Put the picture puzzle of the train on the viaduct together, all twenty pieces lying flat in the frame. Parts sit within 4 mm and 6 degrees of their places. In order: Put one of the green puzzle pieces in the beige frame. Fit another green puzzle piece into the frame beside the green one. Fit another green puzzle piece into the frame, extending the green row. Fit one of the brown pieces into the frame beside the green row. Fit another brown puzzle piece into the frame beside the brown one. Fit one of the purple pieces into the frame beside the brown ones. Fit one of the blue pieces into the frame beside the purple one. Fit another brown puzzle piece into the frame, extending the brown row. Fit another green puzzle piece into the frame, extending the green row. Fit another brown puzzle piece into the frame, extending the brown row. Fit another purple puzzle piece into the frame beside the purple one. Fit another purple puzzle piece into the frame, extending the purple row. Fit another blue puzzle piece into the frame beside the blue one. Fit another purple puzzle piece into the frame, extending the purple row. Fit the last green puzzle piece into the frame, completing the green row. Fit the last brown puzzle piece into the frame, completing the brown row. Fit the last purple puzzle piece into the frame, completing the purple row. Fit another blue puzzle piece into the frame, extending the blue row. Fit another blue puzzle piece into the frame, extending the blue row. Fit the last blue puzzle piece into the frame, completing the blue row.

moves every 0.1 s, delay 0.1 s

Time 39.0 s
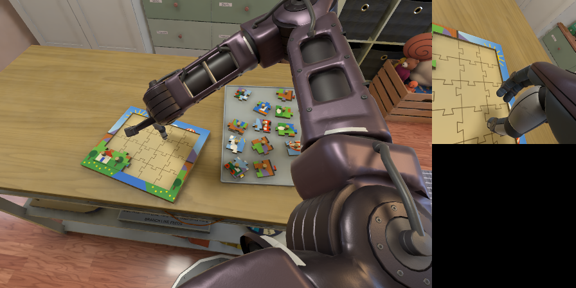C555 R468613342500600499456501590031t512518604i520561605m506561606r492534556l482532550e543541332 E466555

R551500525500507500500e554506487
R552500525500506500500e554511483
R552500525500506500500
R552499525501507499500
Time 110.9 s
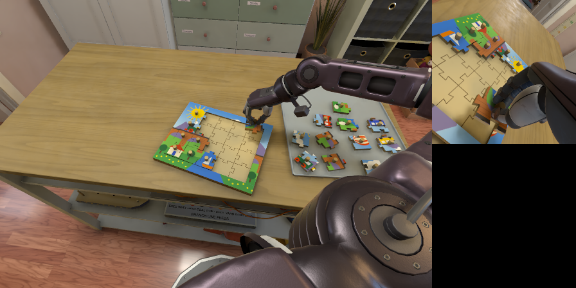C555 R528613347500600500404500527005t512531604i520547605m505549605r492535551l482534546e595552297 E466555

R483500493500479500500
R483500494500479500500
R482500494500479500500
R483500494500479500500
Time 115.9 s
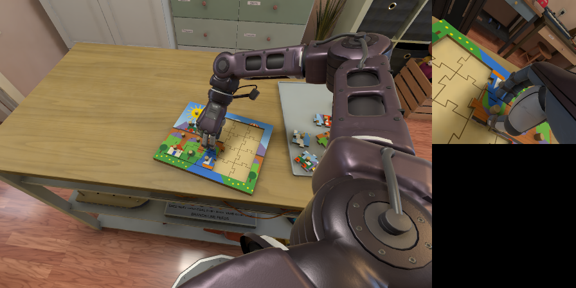C555 R499620337498600498450497413029t513519605i520560606m505561605r492534553l482533548e562554326 E466555

R516484502500516500500r500500502l500500501
R522487504500519500500l500500501
R526490505500520500500
R528493505500521499500
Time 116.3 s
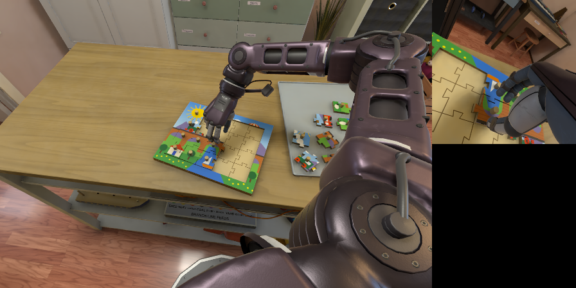C555 R505615338498600499434497425030t513518605i520561606m505561605r492534555l482533549e570552322 E466555

R528495505500521499500
R528497505500521500500
R529498505500521500500
R529499505500521500500
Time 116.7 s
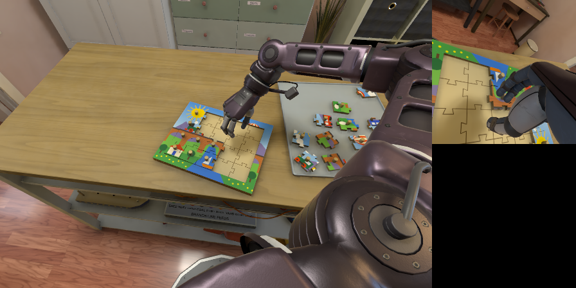C555 R516613340498600499415498447031t513518605i520561606m505561605r492534555l482533550e583552313 E466555

R529500505500521499500
R529500505500520499500
R529500505500521500500
R528500506500521500500
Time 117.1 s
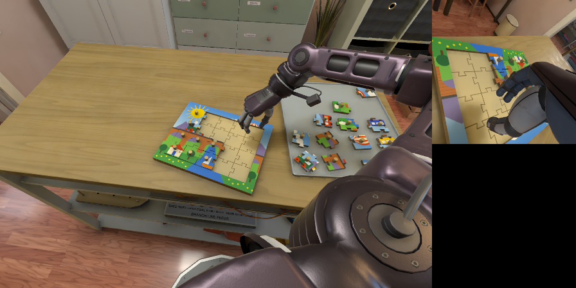C555 R529613342498600500403498474031t513518605i520561606m505561605r492534555l482533550e592552302 E466555

R528500506500521499500
R529499506500521499500
R529499505500521500500
R528500505500521500500
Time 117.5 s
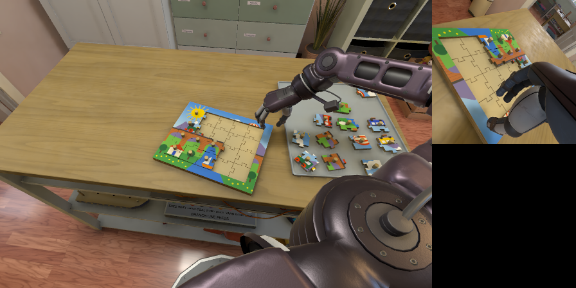C555 R541613345498600500400498504031t513518605i520561606m505561605r492534555l482533550e598551292 E466555

R528500505500521499500
R529500506500521499500
R529499506500521499500
R529500506500521500500
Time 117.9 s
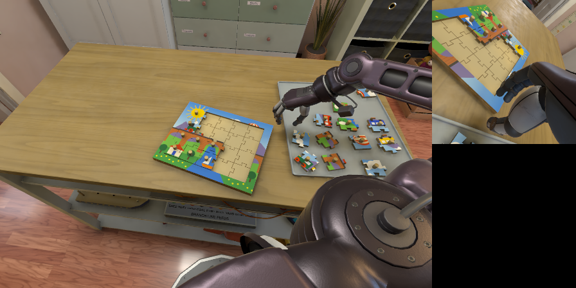C555 R552613347499600500405499533031t513518605i520561606m505561605r492534555l482533550e602550284 E466555

R528500506500521500500
R528500506500521499500
R528499506500521499500
R528499506500521500500e505505485
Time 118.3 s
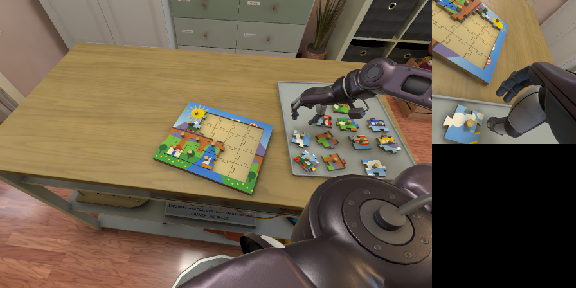C555 R564613349499600500419499559031t513518605i520561606m505561605r492534555l482533550e604548278 E466555

R528500505500521500500e504507486
R528500505500521499500
R528500506500521499500
R528500507500521499500
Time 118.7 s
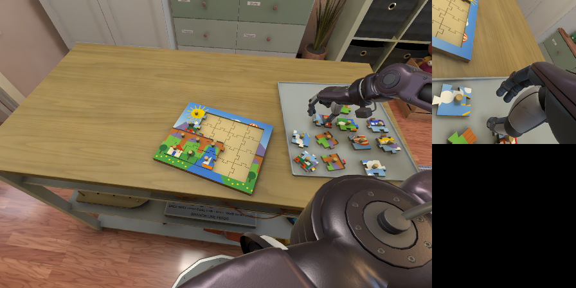C555 R578613352500600500443499582031t513518605i520561606m505561605r492534555l482533550e605548272 E466555

R528500506500521500500
R528500506500521500500
R528501506500521499500
R528502506500521499500
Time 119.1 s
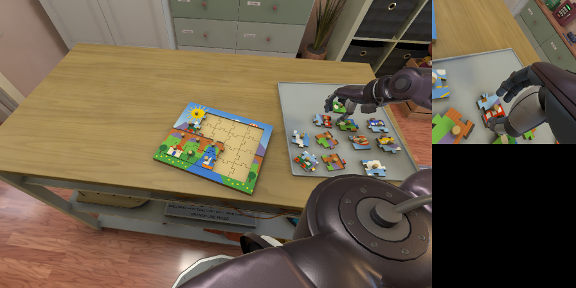C555 R590613354499600500470500595031t513518605i520561606m505561605r492534555l482533550e605544271 E466555

R527503506500521499500
R526505505500520500500
R523507505500518500500
R517509504500515500500
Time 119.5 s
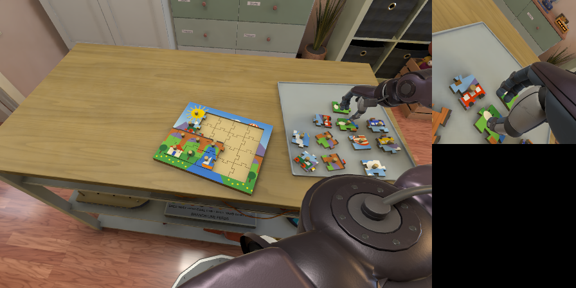C555 R600615356500600500494500600031t513518605i520561606m505561605r492534555l482533550e605542272 E466555

R511510503500512499500
R505509501500508499500
R501506500500505500500
R499503500500503500500
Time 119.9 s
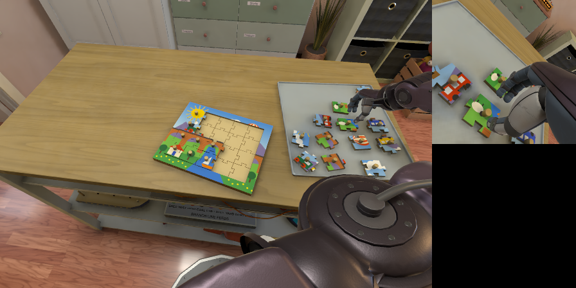C555 R606619357500600500513500599031t513518605i520561606m505561605r492534555l482533550e604542276 E466555

hold
hold
hold
hold
hold
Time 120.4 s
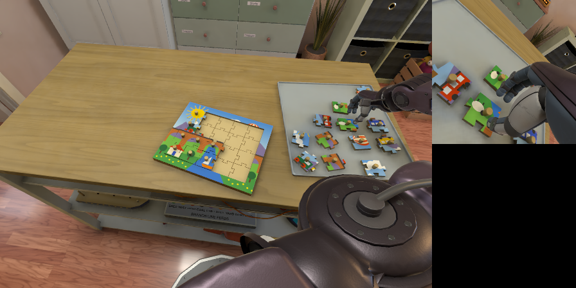C555 R606619357500600500514500599031t513518605i520561606m505561605r492534555l482533550e604542276 E466555

R498499500
R497499500
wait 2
R499500500
hold
R499503500t500505500i500494500m500495500
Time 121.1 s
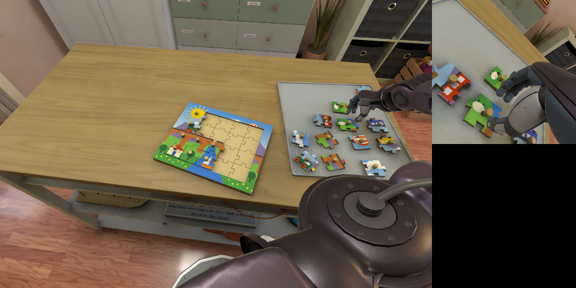C555 R606619357500600500514500599031t513518605i520561606m505561605r492534555l482533550e604542276 E466555

R499507500
R499512500t500505500i500494500m500495500
R498515500t500505500i500494500m500495500
R498514499t500504500i500494500m500495500
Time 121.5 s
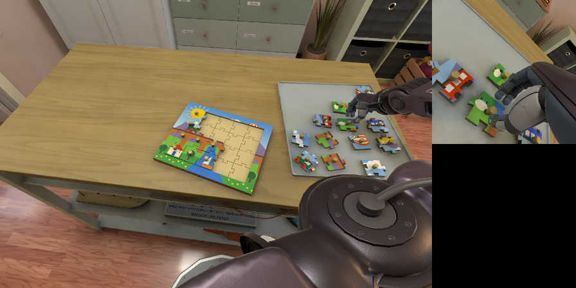C555 R606623357500600500514500599020t513523605i520555606m505556605r492534555l482533550e603543277 E466555

R498510499t500504500i500494500m500495500
R499506500t500505500i500495500m500495500
Rt500505500m500495500
Rt500502499i499498499m500499499
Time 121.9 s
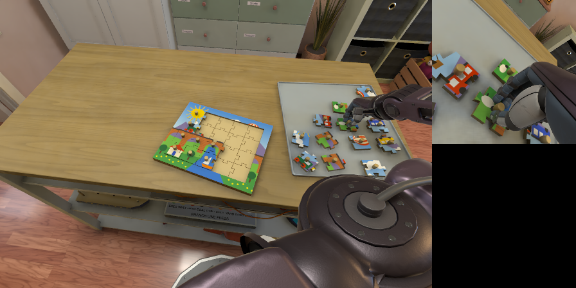C555 R606627358500600500514500599008t513528605i520548606m505549606r492534555l482533550e603544280 E466555

Rt500506498i499496499m500498499r500500499l500500499
Rr500500497l501500498
hold
R499498499m500498499l501500498
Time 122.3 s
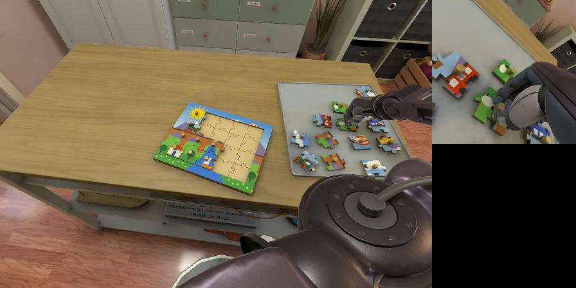C555 R606627358500600500514500599005t513529604i520546606m505548605r492534554l482533548e603544280 E466555

R498495499t501506499i499497499r500500498l500500498
R498489499t501504499r500500498
R498483500i500497499r500501498l500501499e502497492
R499480500
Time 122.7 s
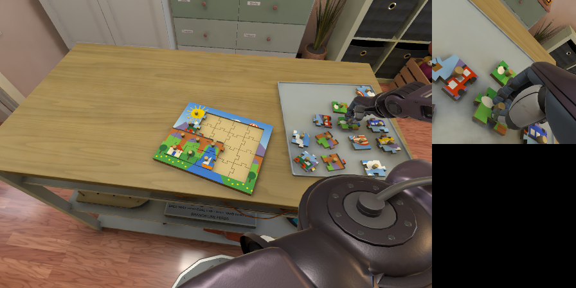C555 R606624357500600500514500599005t512530604i520546606m505548605r492534551l482533546e603543278 E466555

R498481500
R499487499
hold
R499498500
